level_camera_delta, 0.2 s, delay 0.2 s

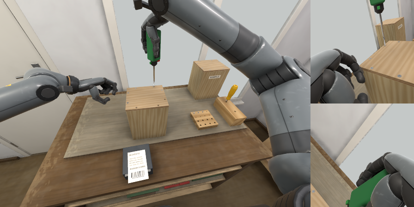R -19 154 471, 0 100 3, -42 -3 91, 35, tips 6 20 122, 25 68 124, 6 74 124, -15 76 121. L -191 320 385, 46 89 4, -41 25 -88, 8, tips 17 -30 107, 25 -64 109, 6 -44 75, -13 -40 66. Base. Head -8 43. Camera 574, 0 68 73, 100 0 0

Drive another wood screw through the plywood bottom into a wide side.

R499509501498500500486t512547480i498476491m500485496r501493499 L500501502500500500501t500501501i500500500m500500500r500500499
